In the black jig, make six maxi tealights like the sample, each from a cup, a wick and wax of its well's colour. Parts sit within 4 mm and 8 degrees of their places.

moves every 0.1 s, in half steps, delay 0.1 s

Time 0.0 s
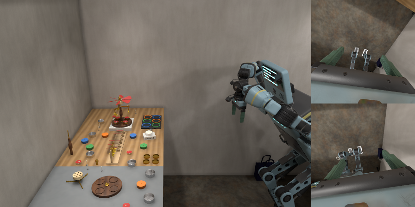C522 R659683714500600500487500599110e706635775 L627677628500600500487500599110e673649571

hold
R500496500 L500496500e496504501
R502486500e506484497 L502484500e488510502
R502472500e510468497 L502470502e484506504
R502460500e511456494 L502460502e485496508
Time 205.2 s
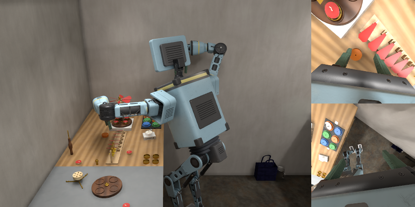C522 R549646780500600500574500567110e626595770 L402721691517598509547500412066e421655615

L469530509
L488524504500500500500
L498514500
L500508500
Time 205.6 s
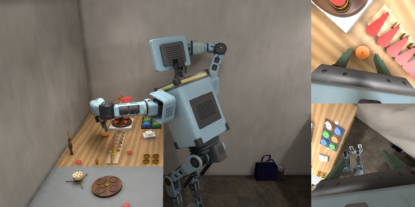C522 R549646780500600500574500567110e626595770 L398726692517598509546500411066e420656619

hold
hold
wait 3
L500512500500500500497
L500524498
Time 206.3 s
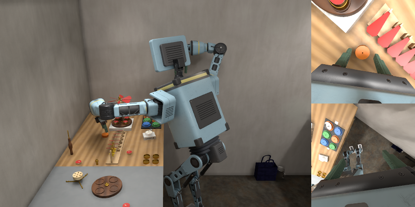C522 R549646780500600500574500567110e626595770 L398727692517598509546500411066e420657619

L500536498500500500497
L500542498e497506509
L500532500
L500514502
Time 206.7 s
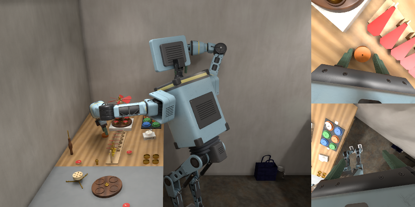C522 R549646780500600500574500567110e626596770 L398735692517598509546500411060e420658620

hold
hold
L500500500500500500497
hold
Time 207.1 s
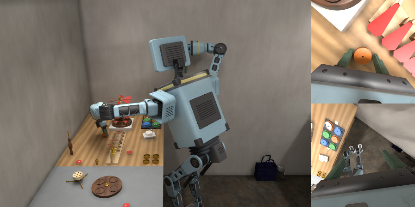C522 R549646780500600500574500567110e626596770 L398736692517598509546500411060e420658620

L500500500500500500497
hold
L500500500500500500497
hold
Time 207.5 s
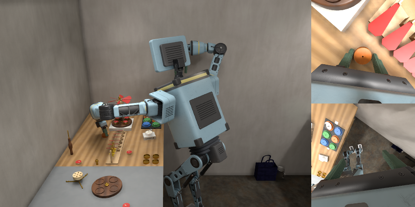C522 R549646780500600500574500567110e626596770 L398736692517598509546500411052e420658620

L500500500500500500497
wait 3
L500486500500500500497
L502468500
L508442497500498500500
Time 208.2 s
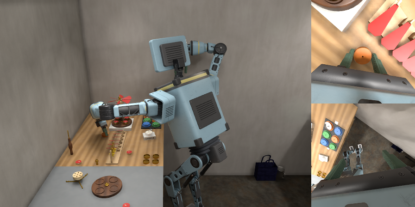C522 R549646780500600500574500567110e626596770 L398732692517598509546500411052e420658619

L517420491500496500500
L534412483500488500500
L553414474500478500500
L562426470500470500500
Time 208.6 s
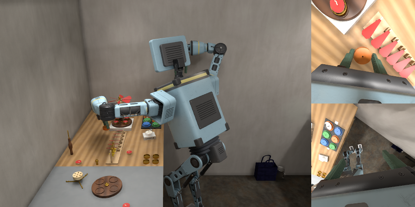C522 R549646780500600500574500567110e626596770 L405714688516598511555500416052e423654610

L569440473500464498500
L576454482500462498500
L582466495500462498500
L587480511500462498500e508494489
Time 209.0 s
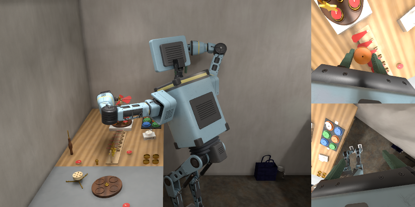C522 R549646780500600500574500567110e626596770 L421704684512598515576500435052e428655600

L587494523500462500500e499488506
L584504534500462500500e490484526
L581512540500462498500
L576516547500462498500
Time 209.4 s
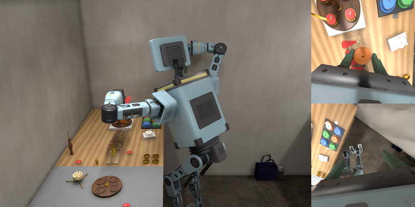C522 R549646780501600500574500567110e626596770 L440704691507598517591501459052e426652605

L572520550500462498500
L571524552500462500500
L569524554500462500500e477474599
L564524559502462500500e482474606
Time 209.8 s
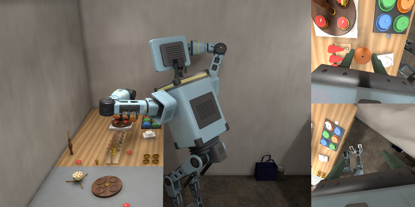C522 R549646780501600500574500567110e626595770 L455709702502598518599501486052e420647624

L558526564502462500500e490484619
L551530569500462498500e497494624
L542528575500462498500e506494620
L533526580502462500500
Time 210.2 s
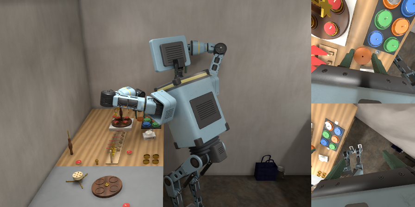C522 R549646780501600500574500567110e626595770 L467715718497598518599500514052e419644651

L527520583502462500500
L521512586502462500500
L518508588500462500500
L516504591500462500500
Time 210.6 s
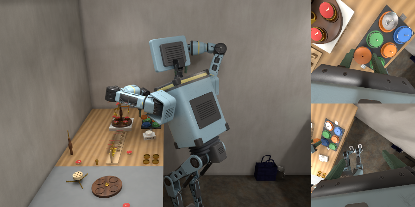C522 R549646780501600500574500567110e626596770 L471718736492598517591500542052e424646673

L514500591500462502500e543496584
L515498595502466502500
L513496597502472500500
L511500583500480500500
